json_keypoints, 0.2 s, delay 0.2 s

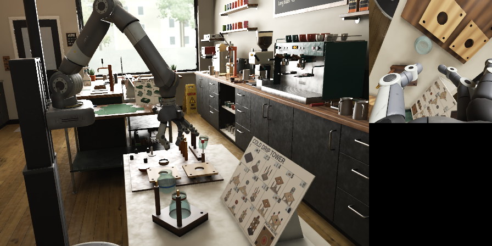R 469 -281 1012, 4 2 -100, 90 44 5, 37, tips 0 -32 176, 30 125 157, 0 29 178, -30 125 157. Base. Camera 119 -1527 1427, 30 92 -25, 95 -32 -4
{"arm": {"points": [463.7, -283.8, 1131.7, 443.0, -294.0, 1010.5, 494.5, -268.9, 1013.1], "thumb": [0.0, -31.6, 175.9], "index": [30.3, 124.7, 156.7], "middle": [0.0, 29.0, 178.1], "ring": [-30.3, 124.6, 157.0]}, "base": [0.0, 0.0, 0.000]}

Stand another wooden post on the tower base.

{"arm": {"points": [515.0, -197.3, 1138.0, 494.5, -207.1, 1016.7, 545.8, -182.0, 1019.5], "thumb": [0.0, -31.8, 175.8], "index": [30.3, 124.9, 156.6], "middle": [0.0, 29.3, 178.1], "ring": [-30.3, 124.8, 156.7]}}
